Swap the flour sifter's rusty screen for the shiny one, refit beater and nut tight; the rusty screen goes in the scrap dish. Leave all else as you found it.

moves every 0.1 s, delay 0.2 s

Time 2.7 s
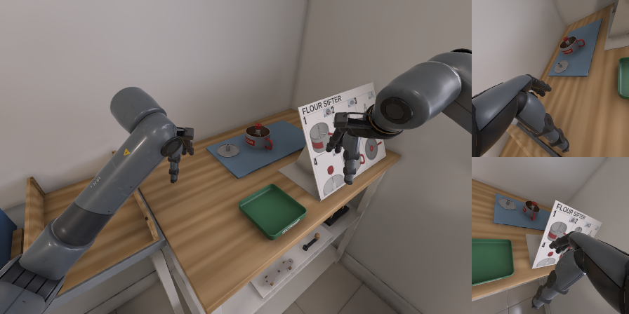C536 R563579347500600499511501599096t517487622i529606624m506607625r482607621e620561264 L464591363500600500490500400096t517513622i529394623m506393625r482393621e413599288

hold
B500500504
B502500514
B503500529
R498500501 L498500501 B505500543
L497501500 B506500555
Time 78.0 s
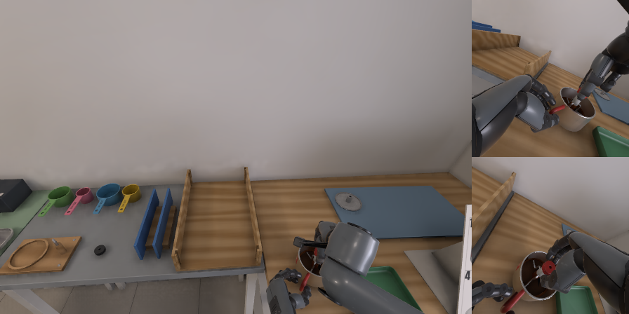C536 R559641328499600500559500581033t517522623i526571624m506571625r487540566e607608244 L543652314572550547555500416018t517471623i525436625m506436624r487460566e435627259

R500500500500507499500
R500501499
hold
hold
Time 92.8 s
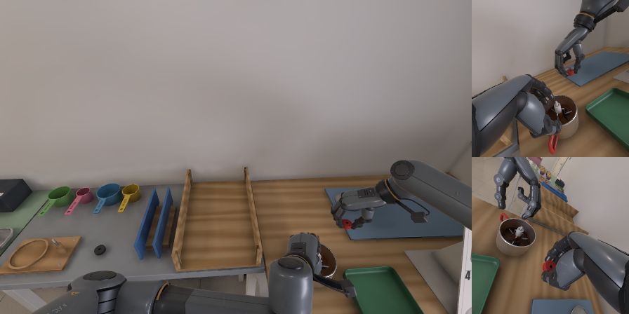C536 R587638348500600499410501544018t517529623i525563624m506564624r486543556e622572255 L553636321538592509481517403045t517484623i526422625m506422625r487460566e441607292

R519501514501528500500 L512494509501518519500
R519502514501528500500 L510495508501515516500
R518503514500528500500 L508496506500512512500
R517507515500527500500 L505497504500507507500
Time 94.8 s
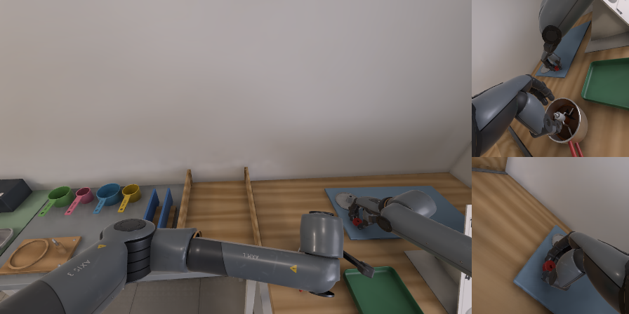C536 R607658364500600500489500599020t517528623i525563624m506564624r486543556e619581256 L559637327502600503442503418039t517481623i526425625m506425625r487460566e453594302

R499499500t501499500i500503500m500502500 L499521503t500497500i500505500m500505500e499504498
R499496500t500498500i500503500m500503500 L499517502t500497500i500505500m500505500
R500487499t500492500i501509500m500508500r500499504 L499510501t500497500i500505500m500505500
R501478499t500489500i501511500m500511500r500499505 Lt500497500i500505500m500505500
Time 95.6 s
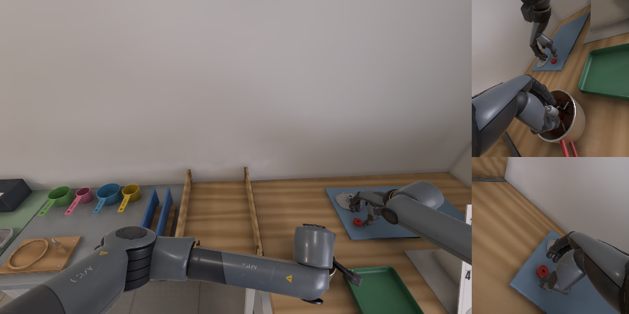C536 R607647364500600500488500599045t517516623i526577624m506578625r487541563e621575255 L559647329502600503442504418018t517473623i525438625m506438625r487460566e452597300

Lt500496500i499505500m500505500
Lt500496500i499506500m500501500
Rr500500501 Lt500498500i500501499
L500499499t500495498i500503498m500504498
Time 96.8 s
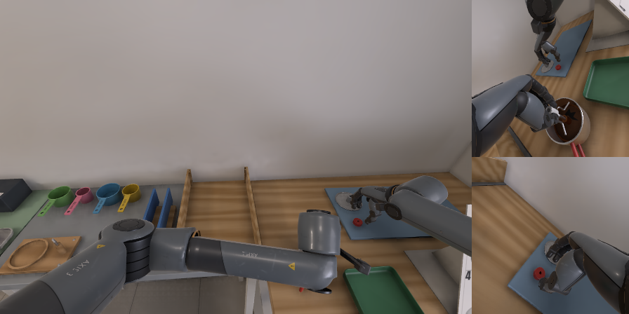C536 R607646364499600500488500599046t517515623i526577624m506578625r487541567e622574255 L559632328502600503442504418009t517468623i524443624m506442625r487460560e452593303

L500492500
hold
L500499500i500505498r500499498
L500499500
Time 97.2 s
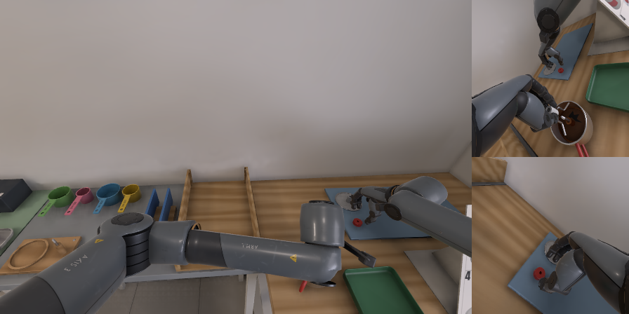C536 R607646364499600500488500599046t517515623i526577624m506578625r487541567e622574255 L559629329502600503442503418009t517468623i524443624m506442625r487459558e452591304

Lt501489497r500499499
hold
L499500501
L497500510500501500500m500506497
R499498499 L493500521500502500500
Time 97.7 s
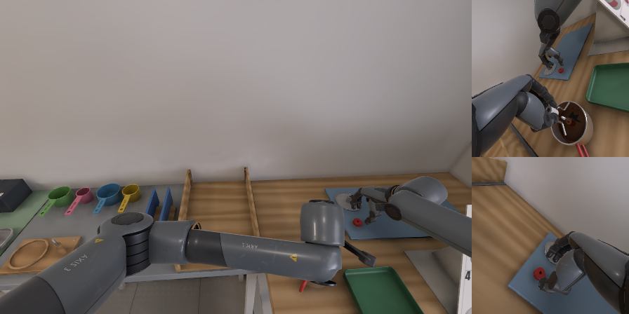C536 R607646364500600500488500599046t517515623i526577624m506578625r487541567e622574255 L559629329502600503442503418009t517468623i524443624m506442625r486458557e452591304

R494492496 L489500532500504500500
R487485491 L486500540500505500500
R478478484500502500500 L485500544500506500500e489488506
R472475478500504500500 L484500546500506500500t502487496i500506498m500507497e491487506
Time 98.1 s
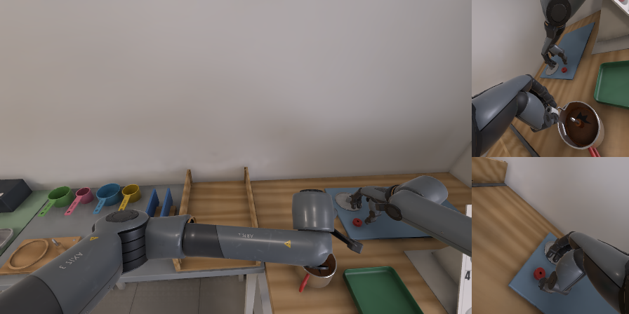C536 R604643362500600500488500599046t517515623i526577624m506578625r487541567e623572253 L555629341502600503438503422009t517468623i524443624m506442624r486457557e448588305

R466480474500509500500 L484499547500506499500t502486496e494488505
R462488472500515500500 L484500546500506499500e497489505
R460496471500519500500 L485502546501506500500e503489505
R460500471500521500500 L485505545501505500500e506491503
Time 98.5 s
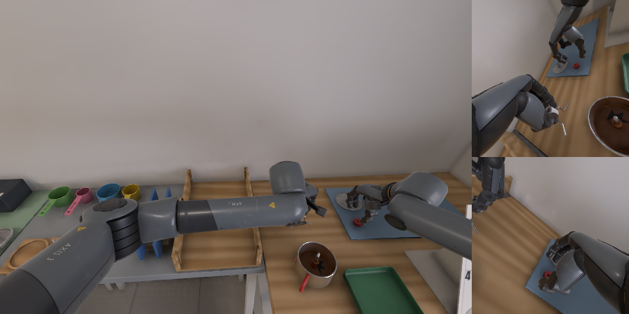C536 R590634352500600501502499600046t517515623i526577624m506578625r487541567e626569246 L548629362502600502431503428009t517468623i524443624m506442624r486457557e446583308

R459501470500522500500 L487513540500504499500e510495501
R459501470501522500500 L489523533500504499500
R460501471501522499500 L493525522
R462502472500521499500 L496522513501501500500
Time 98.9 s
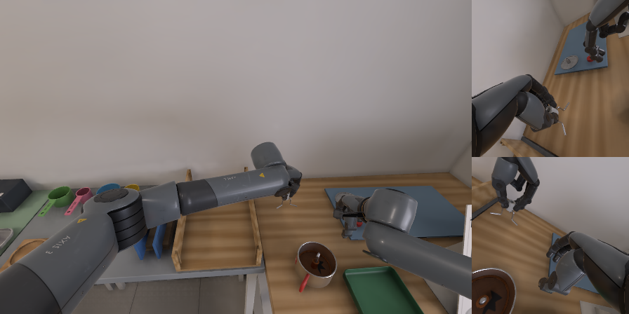C536 R575634341501600502530498596046t517515623i526577624m506578625r487541567e624577246 L543634378502600502426503433008t517468623i524443624m506442624r486457557e451580309

R468501477500517500500 L498515505
R476501483500512500500 L499506501
R486501490499507499500 L500501500
R494501496
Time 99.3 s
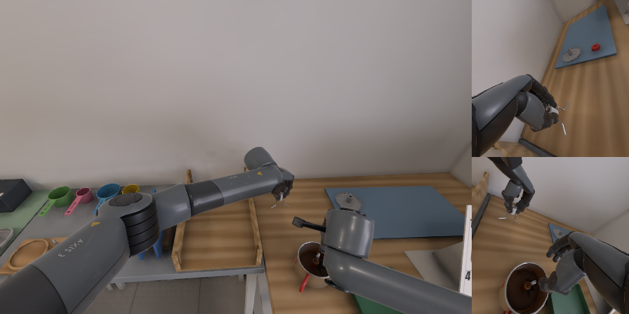C536 R560634330502600504556496582046t517515623i526577624m506578625r487541567e617589252 L541642383503600502425503434008t517468623i524443624m506442624r486457557e454582308

hold
hold
R499509498t500505500i500496500m500495500
R498517497500500501500
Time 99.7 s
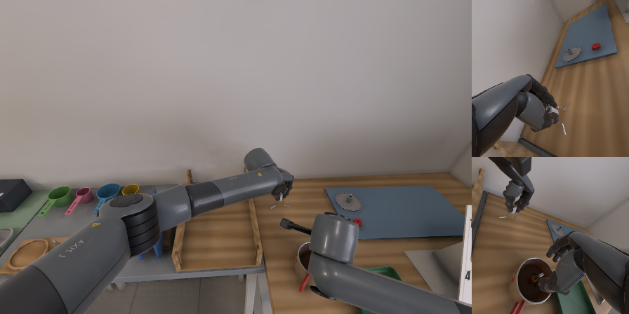C536 R558634329503600503558496581046t517515623i526577624m506578625r487541567e616590254 L541642383503600502425504434008t517468623i524443624m506442624r486457557e454582308

R498523497t500505500i500496500m500495500
R499525497t500504500i500496500m500495500
R499526497t500503500i500496500m500495500e498506497
R499525497t500503500i500496500m500495500
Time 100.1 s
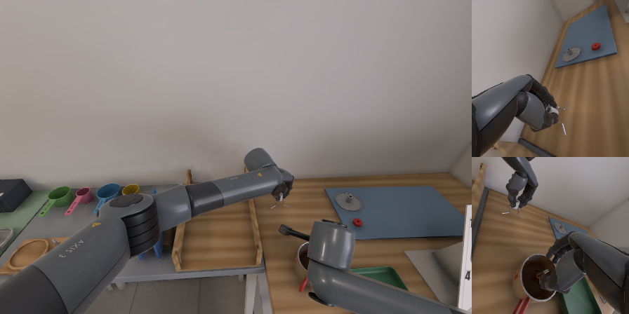C536 R557643328502600503558497581036t517521623i526573624m506572625r487541567e615593252 L541642383503600503425504434008t517468623i524443624m506442624r486457557e454582308

R499522498t500503500i500496500m500495500
R499518498t500504500i500496500m500495500 L499500500
R499511498t500504500i500496500m500495500
R500504499t500504500i500496500m500500499
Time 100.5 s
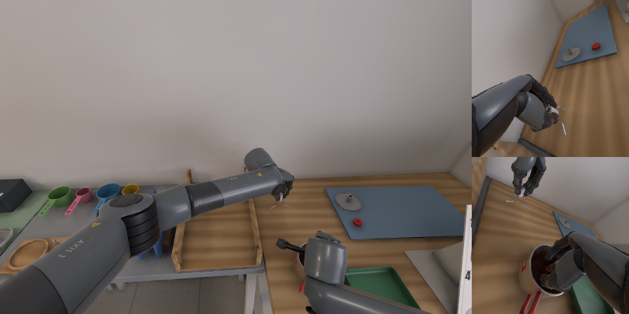C536 R557653327502600503558497581027t517524623i525568624m506566625r487541567e614596251 L541642383503600503425504434008t517468623i524443624m506442624r486457557e454582308

Rt500504500i500496500m500501499
Rt500504500i500496500m500501500
Rt500504500i500496500
R500500500t500504500i500501500m500501500
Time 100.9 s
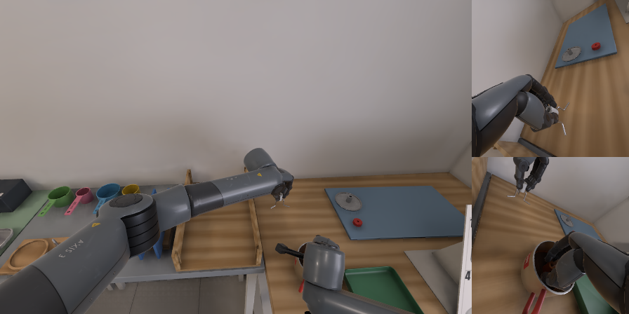C536 R557654326502600503558497581020t517529623i525563624m506566624r487541567e613596251 L541642383503600503425504434008t517468623i524443624m506442624r486457557e454582308

Rt500504500i500501500
R500499499t500504500
R500492499t500504500
R500485500t500504500
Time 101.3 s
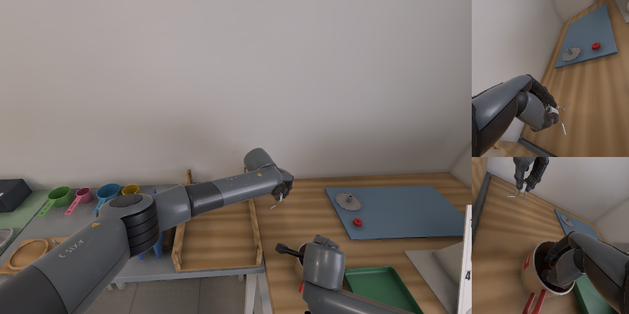C536 R557654326502600503558497581016t517533623i525564625m506567624r487541567e614596251 L541642383503600502425504434008t517468623i524443624m506442624r486457557e454582308

R500479500t500504500
R500478500t500504500
R500476500t500504500e504490505
R499477500t500504500
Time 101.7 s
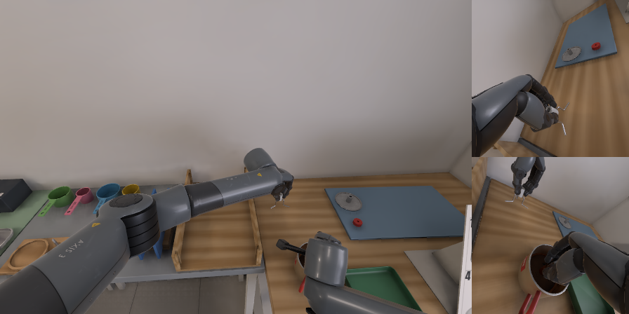C536 R557647326502600503558497581012t517537624i525564625m506567624r487541567e615594251 L541642383503600502425504434008t517468623i524443624m506442624r486457557e454582308

R500477500t499500500i500499500
R500478500t500505498i500496499m500497499r500500499
R500482499t500501500i500498500m500499500r500499500
R500487500t500501500i500496500m500496500
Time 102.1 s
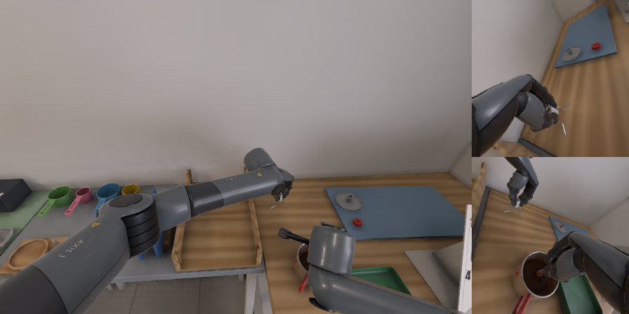C536 R557636326502600503558497581007t517541623i525563624m506566624r487541567e616591253 L541642383503600502425504434008t517468623i524443624m506442624r486457557e454582308

R500493500i500497501m500497501
R500497500i500496500m500496500
R500499500i499495500m500496500r500501500
Ri499494499m500495500
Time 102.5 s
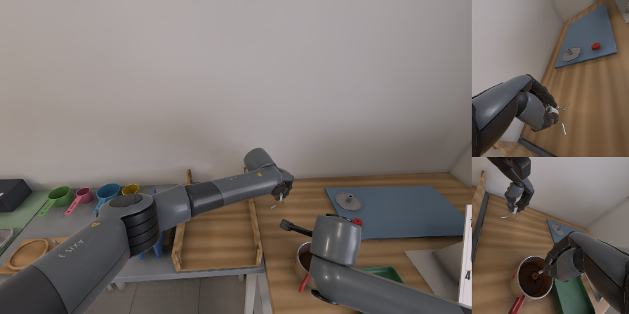C536 R557632326502600503558497581003t517542623i525559625m506563624r487540567e616590253 L541642383503600503425504434008t517468623i524443624m506442624r486457557e454582308

Ri499495500
Ri500496500m500495500
Rt500494500i500504500m500499500
Rt500489500i501512501m500506500
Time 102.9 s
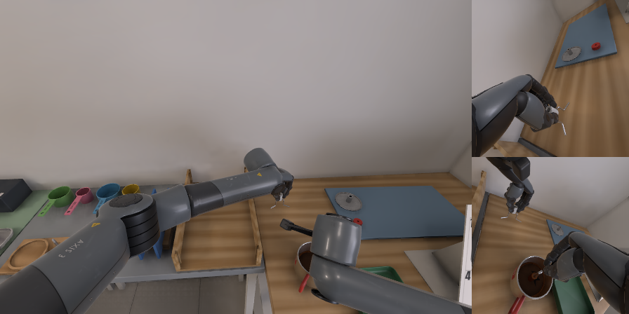C536 R557632326502600503558497581000t517541623i524554625m506558624r487541567e616590253 L541642383503600503425504434008t517468623i524443624m506442624r486457557e454582308

Rt500484500i501514500m500513500
Rt500482500i502517500m500517500
Rt500484500i501515499m500516500
Rt500489500m500510500
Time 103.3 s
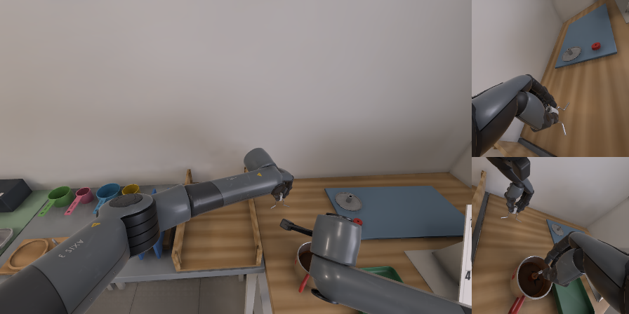C536 R557632326502600503558497581020t517529624i525565625m506565624r487541567e616590253 L541642383503600503425504434008t517468623i524443624m506442624r486457557e454582308

hold
hold
hold
hold
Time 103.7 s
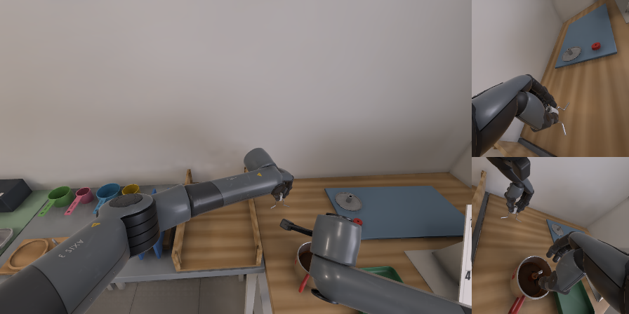C536 R557632326502600503558497581046t517516624i526578625m506578624r487541567e616590253 L541642383503600503425504434008t517468623i524443624m506442624r486457557e454582308

R500500500
R502503504
R503505507
R502504505500500499500
R500501502
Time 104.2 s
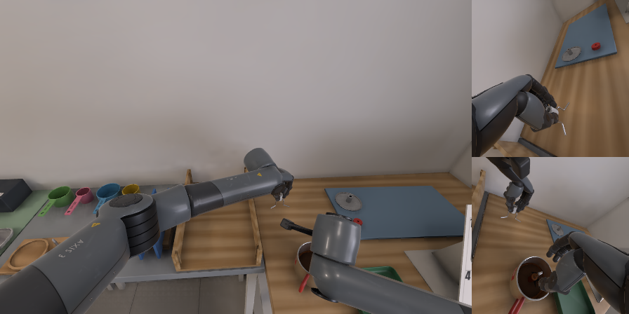C536 R558634328502600503558497581046t517515624i526578625m506578624r487541567e616590253 L541642383503600503425504434008t517468623i524443624m506442624r486457557e454582308

hold
hold
R500500500
hold
R500502500t500504500i500497500m500497500
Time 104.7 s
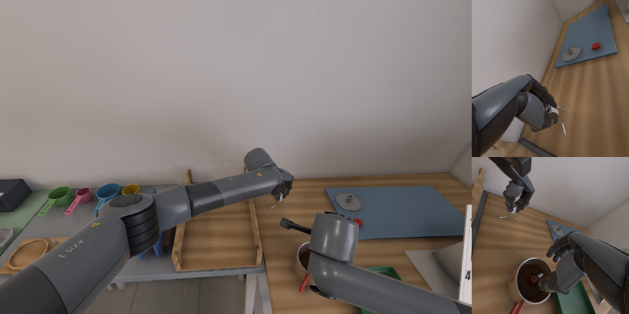C536 R558634329503600503558496581046t517515624i526578625m506578624r487541567e616590254 L541642383503600503425504434008t517468623i524443624m506442624r486457557e454582308

R500508499t500506500i500495500m500495500
R500516499
R500522498t500505500i500495500m500495500e499504497
R500525498500500501500t500504500i500495500m500495500
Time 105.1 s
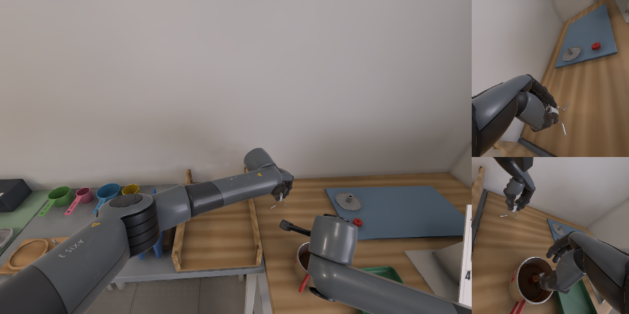C536 R558639328503600503558496581037t517521624i526574625m506573624r487541567e615591253 L541642383503600503425504434008t517468623i524443624m506442624r486457557e454582308

R500526498t500504500i500495500m500495500
R500526498t500504500i500495500m500495500
R500522499t500504500i500495500m500495500
R500518499t500504500i500495500m500495500
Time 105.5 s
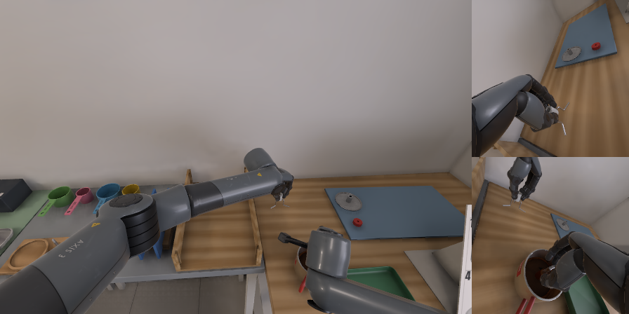C536 R558650328502600502558497581026t517525624i525568625m506567624r487541567e614594251 L541642383503600503425504434008t517468623i524443624m506442624r486457557e454582308

R500510499t500504500i500495500m500495500
R500504499t500504500i500495500m500495500
Rt500505500i500495500m500495500
Rt500505500i500495500m500495500 Lt501486496
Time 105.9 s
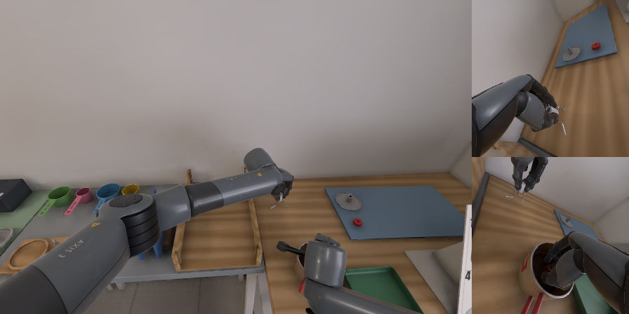C536 R558654327502600503558497581017t517529624i525562625m506562625r487541567e614596250 L541642383503600503425504434008t517468623i524443624m506442624r486457557e454582308

Rt500503500i500495500m500495500
R500500500t500500499m500500499
Rt501507498i500497499m500497498r500500499
R500499500t501514496i500495498m500495497r500500497
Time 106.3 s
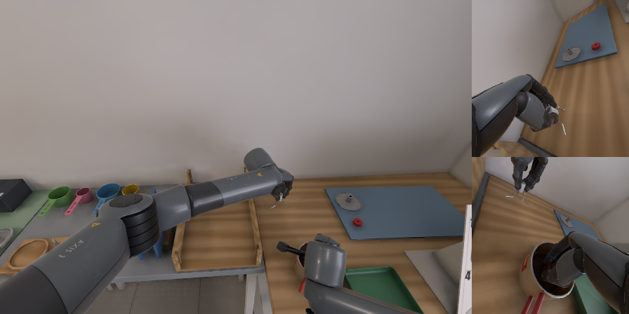C536 R558654327502600503558497581012t517530624i524558625m506559624r487541567e614596250 L541642383503600502425504434008t517468623i524443624m506442625r486457557e454582308

R500492500i500496498
R500484500i500495498r500500497e504493503
R500480499t501511497m500494498r500500497e504491503
R500477499r500500497e504492502
R500476500t501513496i500494498m500493497r500500497e503492503
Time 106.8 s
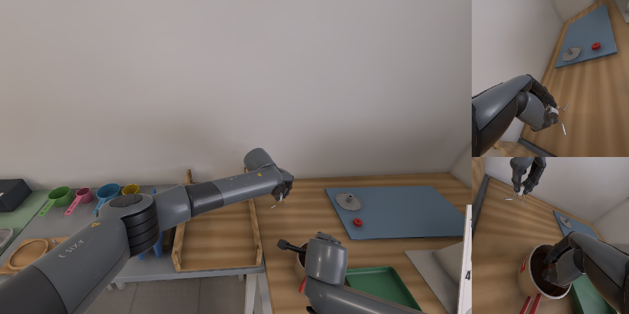C536 R558649327502600503558497581009t517533623i524558625m506559624r487541563e615594251 L541642383503600502425504434008t517468623i524443624m506442625r486457557e454582308

R500476500t501514496m500492497r500500497e503493503
R500477500t501516495i499493497m500492496e503493503
R500478499r500501497e503493503
R500481500t501515495m500491496e502494503
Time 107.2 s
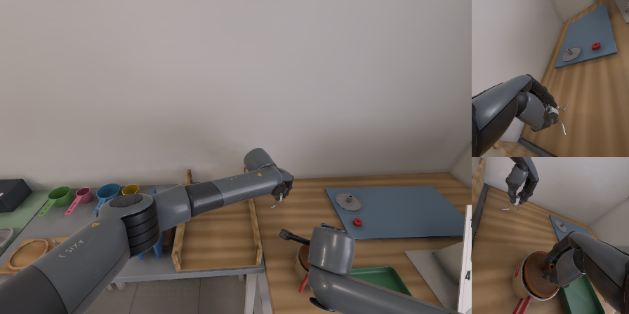C536 R558638327502600503558497581009t517533623i524557624m506559625r487541559e616591252 L541642383503600502425504434008t517468623i524443624m506442625r486457557e454582308

R500486500
R500492500r500501499
hold
hold
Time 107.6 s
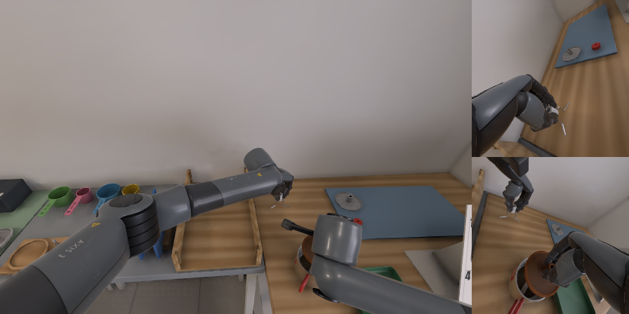C536 R558632327502600503558497581008t517533623i524557624m506559625r487542557e617589253 L541642383503600503425504434008t517468623i524443624m506442625r486457557e454582308

R508500496500504500500
R519501490500508500500
R529503485500511500500
R537504481500514500500e515487474
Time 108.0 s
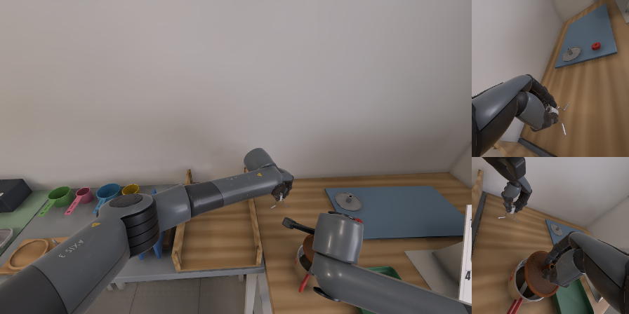C536 R561632326502600503562497579008t517533623i524557624m506559625r486542557e618588250 L541642383503600502425504434008t517468623i524443624m506442625r486457557e454582307

R541503479500517500500e515485472
R541503479500518500500e514483472
R541504478500518500500
R540506479500517499500
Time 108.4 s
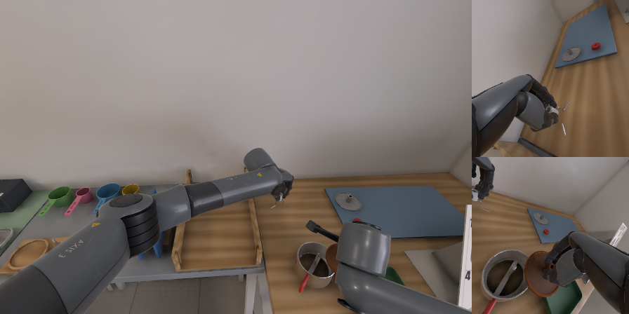C536 R576634318502600502577497563008t517533623i524557624m506559625r486542557e624582239 L541642383503600502425504434008t517468623i524443624m506442625r486457557e454582308

R535516482500515499500
R528525486499511500500
R517526491499506500500
R510521495500503499500
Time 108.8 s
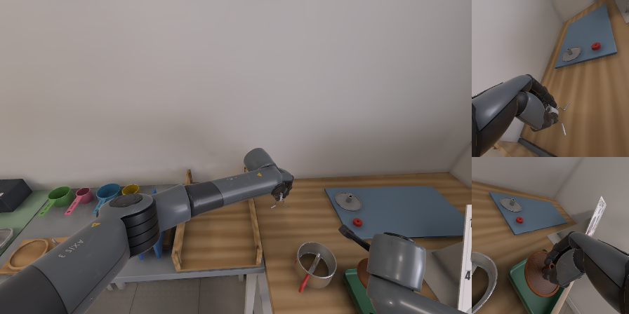C536 R594641309502600502591497542008t517533623i524557624m506559625r486542557e627577229 L541642383503600503425504434008t517468623i524443624m506442625r486457557e454582308

R504512497
R501504499500501500500
R500501500
Ri500495499
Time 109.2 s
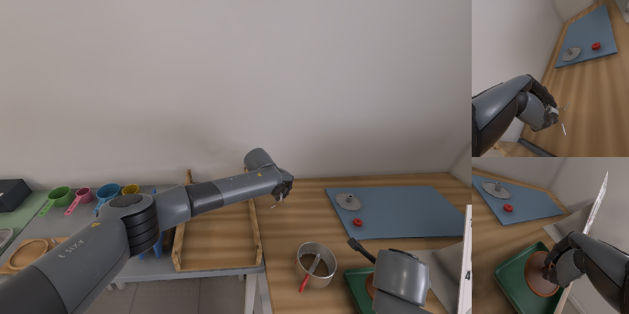C536 R597647307503600501592497539008t517533623i524557624m506559625r486542557e626579227 L541642383503600502425504434008t517468623i524443624m506442625r486457557e454582308

hold
hold
R499500500
R499502500
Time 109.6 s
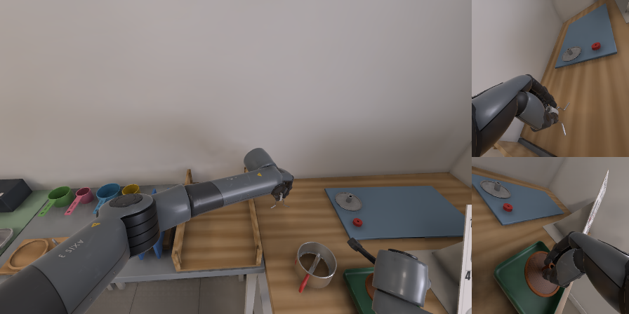C536 R597647307503600501592497539008t517534623i524557625m506559625r486542557e626579227 L541642383503600502425504434008t517468623i524443624m506442625r486457557e454582308

R499504500e500500502
R498505500
R498505500
R499505499 Lt502485495i500505498m500508496
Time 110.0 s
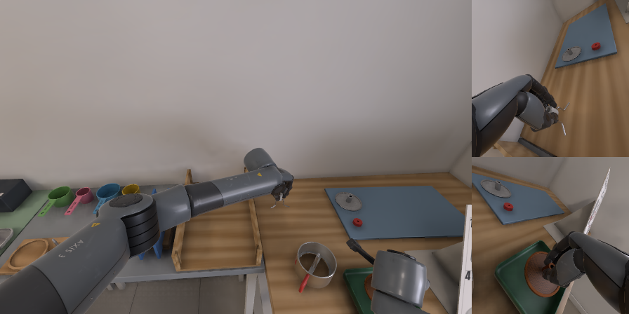C536 R596649307503600501592497539008t517534623i524557625m506559625r486542557e626579228 L541642383503600503425504434008t517468623i524443624m506442625r486457557e454582308

R499505499
R499505499
R500505500
R500506500
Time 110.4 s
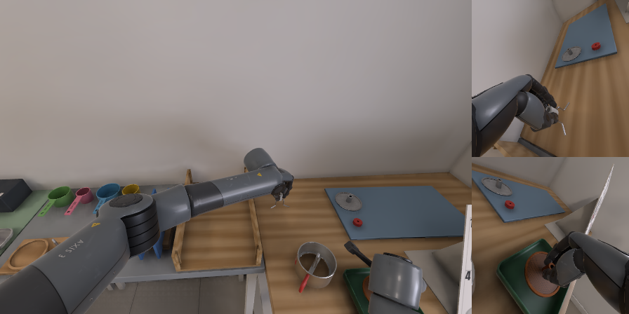C536 R596651307503600501592497539008t517534623i524557625m506559625r486542557e626581228 L541642383503600503425504434008t517467623i524443624m506442624r486457557e454582308

R500505500
R500505500
R500505500
R500505499
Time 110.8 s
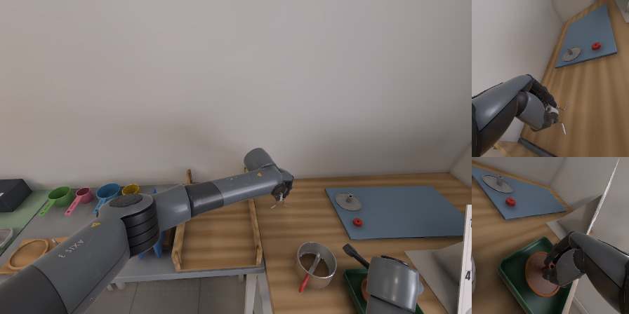C536 R596653307503600501592497539008t517534623i524557625m506559625r486542557e625582228 L541642383503600503425504434008t517467623i524443624m506442624r486457557e454582308

R500504499
R499504500
R499503500
R500502500
